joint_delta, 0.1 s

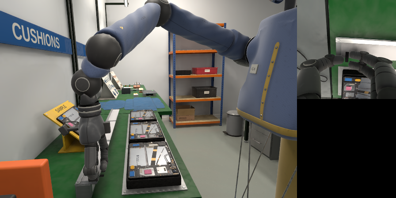R joints 111 -13 -127 71 -55 34 -93, 812 261 854, -3 0 -100, 0 -100 0, 12, tips 0 -18 159, 15 16 160, -15 16 160. Torso joints 602. Base. Camera 692 769 1163, -7 -98 -18, -100 7 -3

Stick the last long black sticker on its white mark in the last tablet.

R489504512498484487490501t500500500i500500500m500500500 B500500500
